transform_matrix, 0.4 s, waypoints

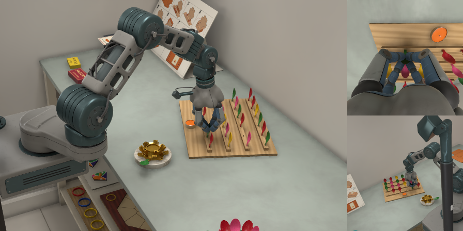R 591 -53 65, 11 -5 -99, 93 35 8, 9, tips 0 -14 156, 14 0 156, 0 15 157, -15 0 156. Base. Camera -285 -1374 1085, 42 74 -53, 88 -48 1
matrix: -0.348 0.931 0.109 0.591 0.933 0.355 -0.053 -0.053 -0.088 0.084 -0.993 0.065; gripper: 0.009; thumb: 0.000 -0.014 0.156; index: 0.014 0.000 0.156; middle: 0.000 0.015 0.157; ring: -0.015 0.000 0.156
base: 0.000 0.000 0.000

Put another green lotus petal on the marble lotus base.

matrix: -0.348 0.931 0.109 0.588 0.933 0.355 -0.053 -0.053 -0.088 0.083 -0.993 0.072; gripper: 0.000; thumb: 0.000 -0.011 0.155; index: 0.011 0.000 0.154; middle: 0.000 0.011 0.155; ring: -0.011 0.000 0.154
